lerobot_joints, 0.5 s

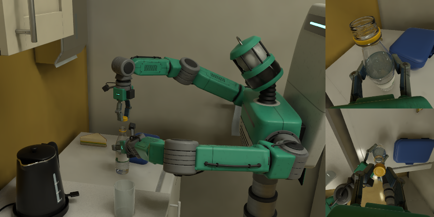R joints 115 0 76 46 -62 -97 -107, 617 -46 1116, -1 0 -100, -47 -88 0, 31. L joints 100 22 66 92 -142 -9 63, 627 -52 976, 47 -78 -41, -86 -52 -1, 57. Torso joints 282. Base. Camera 388 1310 1647, 5 -94 -34, -100 -6 4
{"right_j1.pos": 114.7, "right_j2.pos": 0.2, "right_j3.pos": 75.7, "right_j4.pos": 45.9, "right_j5.pos": -62.4, "right_j6.pos": -97.3, "right_j7.pos": -107.5, "right_grip.pos": 27, "left_j1.pos": 99.6, "left_j2.pos": 21.6, "left_j3.pos": 66.4, "left_j4.pos": 92.1, "left_j5.pos": -142.0, "left_j6.pos": -8.7, "left_j7.pos": 63.2, "left_grip.pos": 50, "t1.pos": 282.5, "forward.pos": 0.0, "left.pos": 0.0, "turn_left.pos": 0.0}

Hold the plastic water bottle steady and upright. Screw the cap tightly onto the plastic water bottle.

{"right_j1.pos": 114.7, "right_j2.pos": 0.3, "right_j3.pos": 75.7, "right_j4.pos": 46.2, "right_j5.pos": -62.8, "right_j6.pos": -97.0, "right_j7.pos": -110.3, "right_grip.pos": 19, "left_j1.pos": 99.8, "left_j2.pos": 21.4, "left_j3.pos": 65.4, "left_j4.pos": 92.0, "left_j5.pos": -141.7, "left_j6.pos": -6.5, "left_j7.pos": 62.4, "left_grip.pos": 43, "t1.pos": 282.6, "forward.pos": 0.1, "left.pos": 0.0, "turn_left.pos": 0.0}
